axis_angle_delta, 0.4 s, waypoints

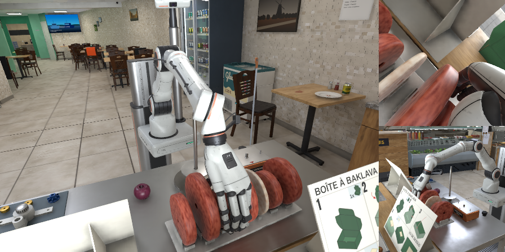R 760 -79 90, -25 -9 -97, 96 9 -25, 132, tips 21 -10 177, 29 143 178, 5 143 178, -17 144 173, -39 144 148. Camera 1181 -394 571, -82 41 -40, 46 88 -4

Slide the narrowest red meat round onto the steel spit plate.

position: -0.3 0.1 -1.0; gripper: 13.1; thumb: 0.0 0.1 0.0; index: 0.0 0.0 0.0; middle: 0.0 -0.1 0.0; ring: 0.0 -0.2 0.0; little: -0.1 -0.2 0.1
